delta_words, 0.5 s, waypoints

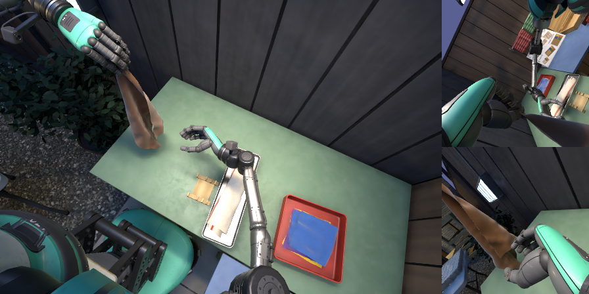R -92 606 310, -96 26 -7, -7 1 100, 37, tips 15 21 124, 21 73 125, 4 73 125, -12 73 122, -27 75 109. L -230 372 384, 56 83 -5, -56 42 71, 0, tips 11 -42 124, 23 -46 124, 4 -51 126, -13 -47 122, -28 -48 109. Base. Camera 1560, 5 90 43, 100 -5 0

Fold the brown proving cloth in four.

R close 1t500501500i500500500m500501500r500500500l500500500 L right 0 open 1t506478491i497510495m501509495r500500500l500500500 B500500500
